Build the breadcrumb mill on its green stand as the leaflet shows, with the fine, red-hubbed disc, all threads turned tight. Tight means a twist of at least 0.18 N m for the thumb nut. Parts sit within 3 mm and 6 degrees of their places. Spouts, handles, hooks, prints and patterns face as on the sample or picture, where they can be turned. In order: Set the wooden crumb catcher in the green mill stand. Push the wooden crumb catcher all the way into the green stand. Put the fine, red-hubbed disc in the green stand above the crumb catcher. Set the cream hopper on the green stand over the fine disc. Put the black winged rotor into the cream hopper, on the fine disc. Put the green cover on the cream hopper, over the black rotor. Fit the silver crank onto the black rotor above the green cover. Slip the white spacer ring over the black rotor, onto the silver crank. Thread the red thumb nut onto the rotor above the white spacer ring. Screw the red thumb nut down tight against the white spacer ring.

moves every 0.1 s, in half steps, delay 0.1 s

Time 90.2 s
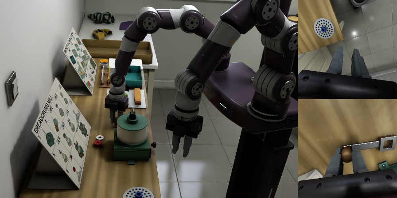C529 R477709576499600500597501474024e508590579 L536656455501600499591499458023e578547479

R502430500500526500500
R502416500500532500500
R502408500500536500500
R502406500500538498500
R502406500500536498500
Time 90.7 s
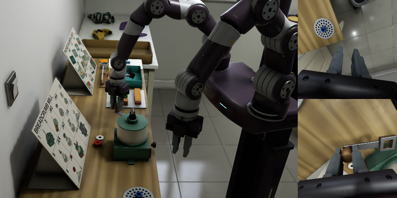C529 R477689576498600500586502448024e514575579 L537656455501600499591499458023e578547479

R502406500500536498500
R502406498500536500500
R502406498500536500500
R500410500498534498500
R502420500498532498500
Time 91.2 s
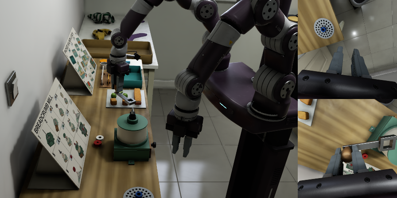C529 R478664576498600501564502423024e525558580 L536656455501600499591499458023e578547479

R503436495500528500500
R506450489500526500500
R510464480500524500500
R516478471500524500500
R523490460500524498500
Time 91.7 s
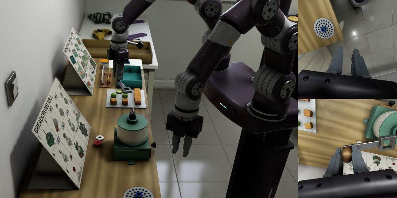C529 R479650573498600501542501409024e533550580 L536656455501600499591499458023e578547479

R525500450498524500500
R529506441498526500500
R531508441500526500500
R524508454500520500500
R517510469498512500500
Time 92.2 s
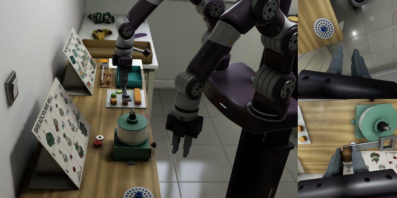C529 R486652558499600501520502402024e536549574 L536656455501600499591499458023e578547479

R509516486498506500500
R505522497
R502514500
hold
R502498500
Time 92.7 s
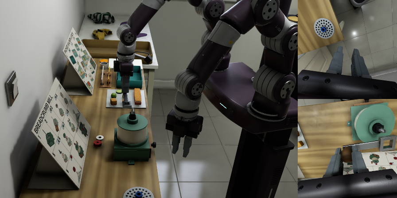C529 R487656555499600501516501401024e535551571 L536656455501600499591499458023e578547479

hold
R506498501
R522498504
R537502508
R533510509496500497500
R515520507495500495500
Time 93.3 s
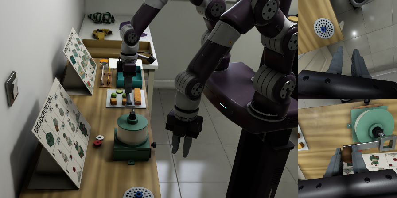C529 R491656555499600500516501401024e537549571 L536656455501600500591499458023e578547479

R501528504493502493500
R498532502494500491500
R500526502493500493500
R502518502
R504512503498500498500
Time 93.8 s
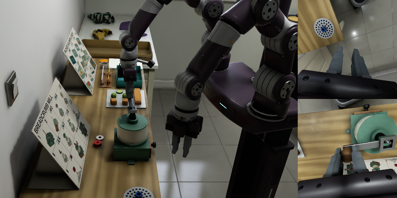C529 R492663556506600495516494401024e532554572 L536656455501600500591499458023e578547479

R504508501498500498500
R504504499
R504502499
R506502499
R506500499502500502500
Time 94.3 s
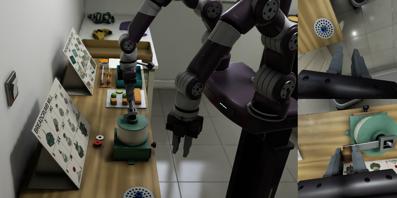C529 R492666556507600493516492402024e530555572 L536656455501600499591499458023e578547479

R506498499507500507500
R504496499510500510500
R504498499510500510500
R504504501508502510500
R504508501
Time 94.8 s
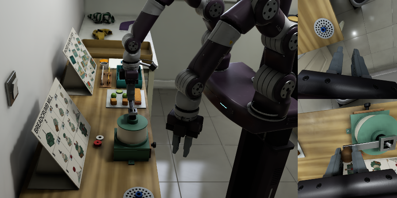C529 R493665556501600497515497401024e533553571 L537656455501600499591499458023e578547479

R504512501
hold
hold
hold
R504486501510500502500
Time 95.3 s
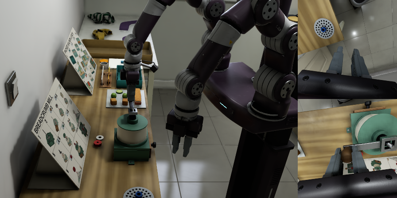C529 R493666556499600497515497401024e533553571 L536656455501600499591499458023e577547479

R502466500512500502500
R500452500508500502500
R502452502504500501500
R496466501
R486482499
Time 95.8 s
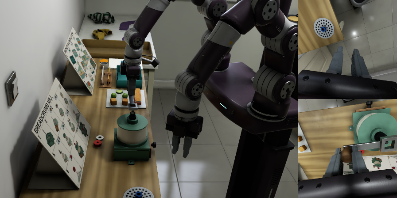C529 R493658556497600504514504401024e538549571 L536656455501600500591499458023e578547479

R474494497
R468498495
R480500498
hold
hold
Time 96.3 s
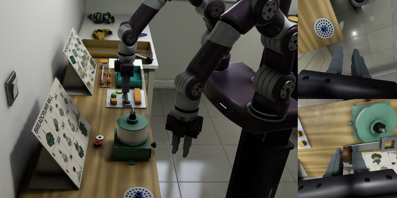C529 R487656555498600504514504401024e535550570 L536656455501600500591499458023e578547479

hold
hold
hold
hold
R502500500
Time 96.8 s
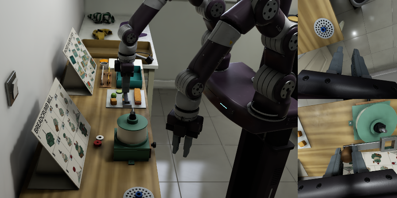C529 R487655555498600504514504401024e536550570 L536656455501600500591499458023e578547479

hold
R502498500
hold
hold
R530498504502508500500
R555500509504516501500
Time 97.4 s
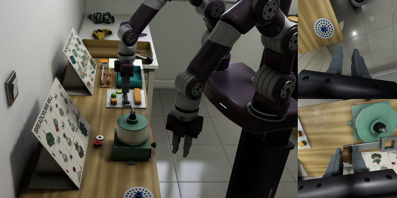C529 R487656555498600504514504401024e535551570 L536656455501600500591499458023e578547479

R549510510500512502500
R525522507495504505500
R509530504493500507500
R501532504493500507500
R501526504493500505500
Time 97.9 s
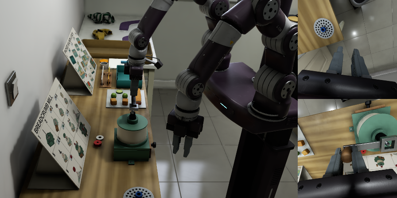C529 R496660556494600502507503400024e539549571 L537656455501600500591499458023e578547479

R504516503495500505500
R506510501497500504500
R504508501498500502500
R500506498
R496502497
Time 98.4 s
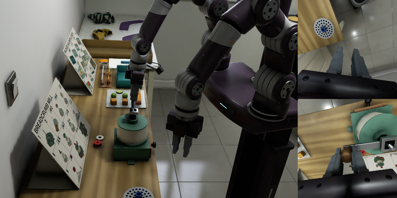C529 R496665557491600498507499400024e537551571 L537656455501600499591499458023e578547479

R496502497
R498502498
R500498498507500497500
R502492500510500492500
R502494500510500490500
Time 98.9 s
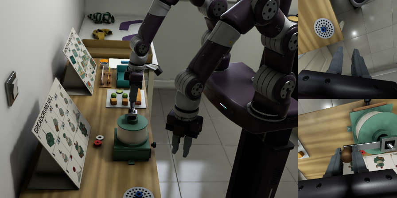C529 R495666556492600500507500400024e536552570 L536656455501600499591499458023e578547479

R502500502507500493500
R502504502505500497500
R502506500
hold
hold
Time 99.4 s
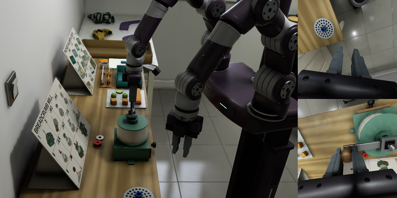C529 R495667556498600506507506400024e534554568 L536656455501600500591499458023e578547479

hold
hold
R496498501500492500500
R490498500502484500500
R492498498
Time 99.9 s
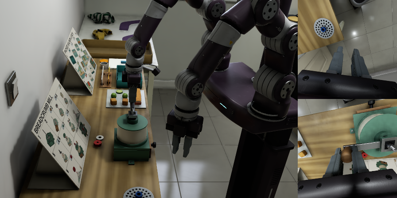C529 R494667556497600506511506401024e534554568 L536656455501600500591499458023e578547479

R500498500500496500500
R502498500
hold
hold
hold
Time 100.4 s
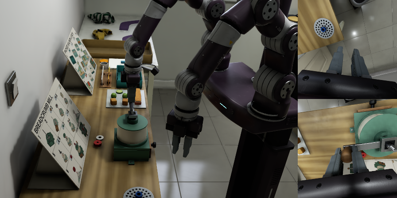C529 R493667556497600506514506401024e534554568 L536656455501600500591499458023e578547479

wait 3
R504498501500500500520
hold
hold
R502498502
R502488502498496500500
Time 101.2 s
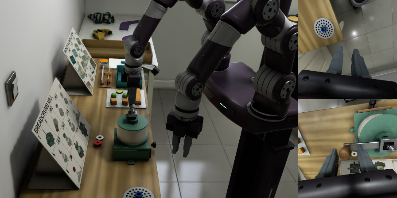C529 R494667556497600506514506401044e534554568 L536656455501600500591499458023e578547479

R502472500498488500500
R502456500496480499500
R502444500494474499500
R500442500494474499500
R498454500496476497500
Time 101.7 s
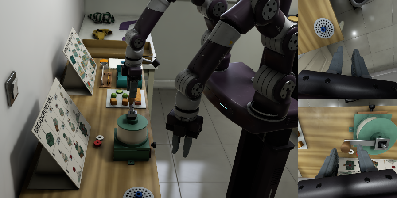C529 R494658556497600503528504404044e538549571 L536656455501600500591499458023e578547479

R492472498498478498500
R484486497498478500500
R478502496498476500500
R474516497500476500500
R466530495500476500503
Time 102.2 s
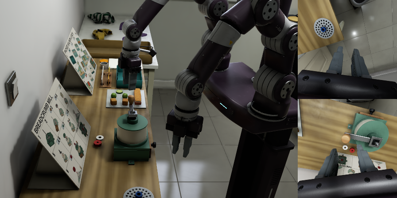C529 R490652555498600500548501412044e539547572 L536656455501600500591499458023e578547479

R457540493500472500500
R449548491500466500500
R445554491500464500500
R445556491500464502503
R445554491500464502500
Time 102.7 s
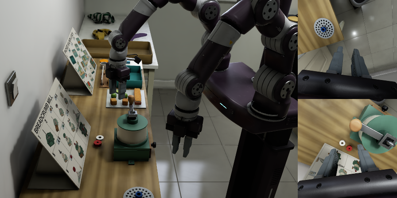C529 R478663553499600500571501430047e526559569 L536656455501600499591499458023e578547479

R447554491500464502500
R453554492500466502500
R462558494500466502500
R475564495500466502500
R488570498500466502500
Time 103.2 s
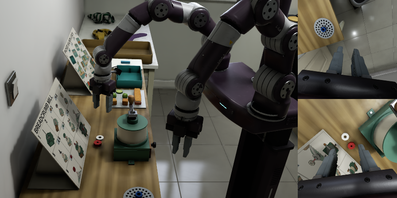C529 R464678550500600500590500457050e514575566 L536656455501600499591499458023e578547479

R498574500500466502500
R500576502500466502500
R502574502500466502500
R502564500500470502500
R502546500500478502500
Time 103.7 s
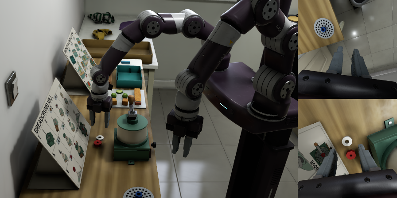C529 R462698550500600501599500487050e509591564 L536656455501600499591499458023e578547479

R502526500500488502500
R502510500
hold
R502498500500500500500
hold
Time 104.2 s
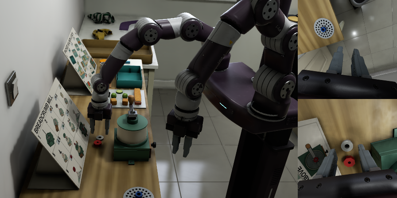C529 R462705550499600500600501498050e507597564 L537656455501600499591499458023e578547479

hold
R502516502500500500496
R501534504
R499538504
R500532502
R502518500
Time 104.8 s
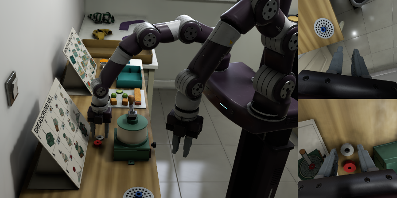C529 R462711550499600501600501498046e507602564 L536656455501600500591499458023e578547479

hold
hold
hold
R502498500500500500460
R502498500500500500460
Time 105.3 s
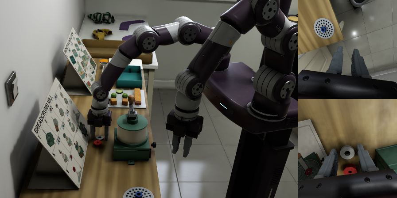C529 R462714550499600501600501498046e506604564 L537656455501600499591499458023e578547479

R502498502500500500463
hold
R502498500
hold
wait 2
R502474502500502500500
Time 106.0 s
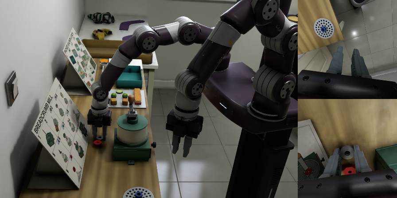C529 R462714550499600501600501498030e506605564 L536656455501600500591499458023e578547479

R502446502
R502420500500504500500
R502402500500506500500
R502392500500506500500
R504390501500504498500
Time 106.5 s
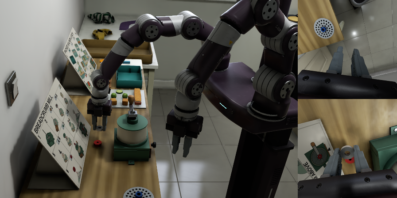C529 R462698550498600500600502495030e509591564 L536656455501600500591499458023e578547479

R502390500500504498500
R502390500500506498500
R502394500500506498500
R502400500500504498500
R509418498500504498500
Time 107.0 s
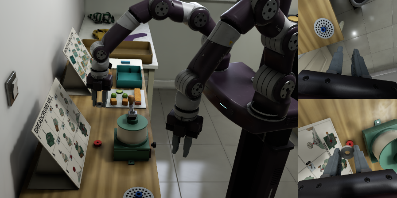C529 R462669550498600500600502491030e516571567 L536656455501600500591499458023e578547479

R513436495500504500500
R524456491500504500500
R536470485
R550486476500502498500
R566496469500504498500
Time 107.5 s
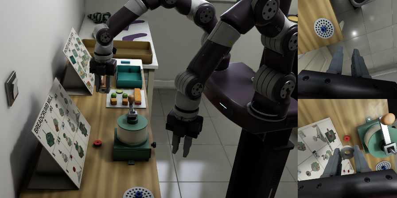C529 R467654548498600501599502487030e524561567 L536656455501600500591499458023e578547479

R581504462500506500500
R591508456
R589508457498504498500
R579506461498504498500
R559508473
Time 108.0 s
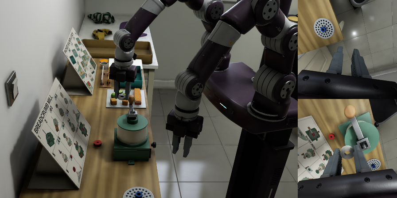C529 R488655537498600501599502483030e535554562 L537656455501600500591499458023e578547479

R536510483
R518516493498502500500
R508520500
R504514501
hold
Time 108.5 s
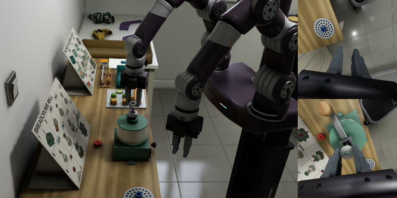C529 R496659533499600500598501482030e538553559 L536656455501600500591499458023e578547479

hold
hold
R502506502
R502514502
R502520502
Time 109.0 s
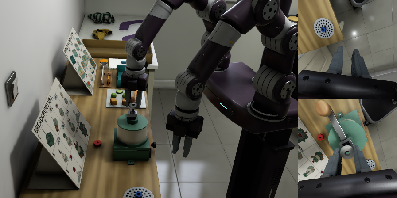C529 R497661533499600500598501482030e538554559 L537656455501600500591499458023e578547479

R502522502
R502522502
R502518502500500500500
R502510502
hold
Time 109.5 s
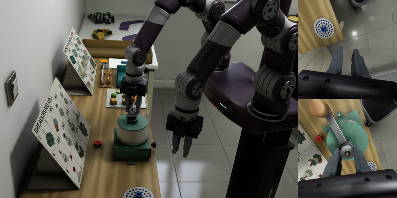C529 R496667533499600500598501482030e535557557 L536656455501600500591499458023e578547479

hold
hold
R502498500500500500516
hold
hold
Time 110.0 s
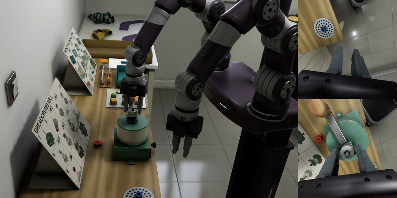C529 R496667533499600500598501482046e535557557 L536656455501600500591499458023e578547479

hold
R500488502500496500500
R497466504500490500500
R491454504500484500500
R483454505500482500500
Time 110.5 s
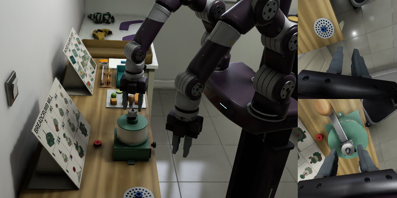C529 R496663533499600500599501487046e536556558 L536656455501600500591499458023e578547479

R468464506500480500500
R451474508500480500500
R434486511500478500504
R416492513500474500500
R411498514500472500503
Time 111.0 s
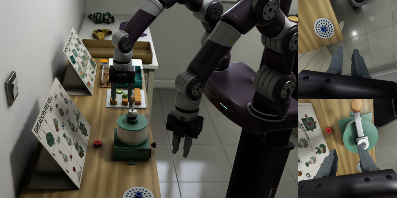C529 R483655535500600500600500506050e533556561 L536656455501600500591499458023e578547479

R418502514500474502500
R432508512502478502500
R449518510502480502500
R466532505500480502500
R479546504500480502500
